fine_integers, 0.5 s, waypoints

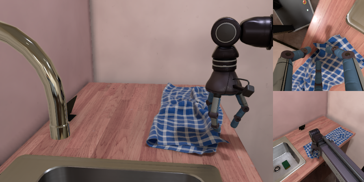R 280 -379 66, -3 4 -100, 63 -78 -5, 44, tips 0 -30 147, 26 15 146, -26 15 147. Camera 896 -37 369, -63 -71 -30, -75 66 -1
28026,-37898,6589,-29140,-10314,187,4426,0,-3031,14674,2584,1494,14637,-2624,1502,14684

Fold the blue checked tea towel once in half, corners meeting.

28029,-37896,1789,-29140,-10311,193,4452,0,-3052,14678,2598,1563,14673,-2667,1518,14694
